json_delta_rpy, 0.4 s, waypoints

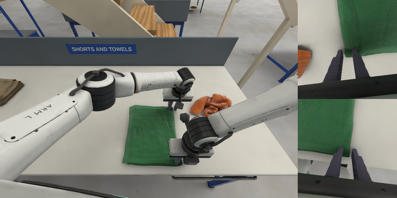R 302 -97 823, 0 0 -100, 14 -99 0, 24. L 567 -56 821, 20 3 -98, -15 99 0, 24. Base. Head 9 49. Camera 147 12 1360, 65 10 -75, 15 -99 0

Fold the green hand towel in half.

{"right": {"position": {"x": 2.4, "y": -13.9, "z": 3.2}, "rotation": {"roll": -0.1, "pitch": -0.1, "yaw": 0.1}}, "left": {"position": {"x": 2.1, "y": -14.8, "z": 3.1}, "rotation": {"roll": -0.1, "pitch": -0.1, "yaw": 0.0}}, "base": {"forward": -0.1, "left": 0.0, "turn_left": 0.0}}
